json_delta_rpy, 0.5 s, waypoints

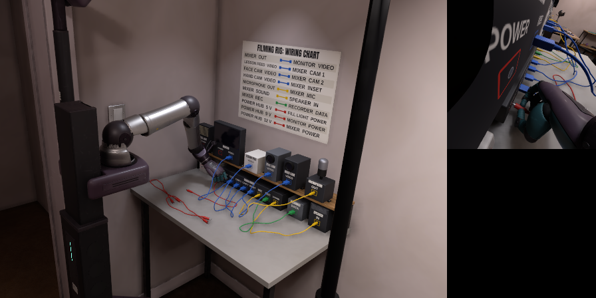R 670 40 18, 38 0 -92, 0 -100 0, 0, tips 18 37 105, 19 55 108, 6 45 63, -10 41 57, -20 38 54. Base. Camera -597 -1245 858, 66 67 -34, 72 -69 5

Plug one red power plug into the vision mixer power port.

{"arm": {"position": {"x": 3.6, "y": 0.6, "z": 3.3}, "rotation": {"roll": 0.1, "pitch": -1.7, "yaw": -0.5}, "thumb": {"thumb_x": 3.6, "thumb_y": 24.7, "thumb_z": -19.2}, "index": {"index_x": 6.3, "index_y": -25.8, "index_z": -21.4}, "middle": {"middle_x": 0.0, "middle_y": 0.1, "middle_z": 0.0}, "ring": {"ring_x": -0.6, "ring_y": 0.5, "ring_z": -0.5}, "little": {"little_x": 0.8, "little_y": 0.0, "little_z": 0.5}}}
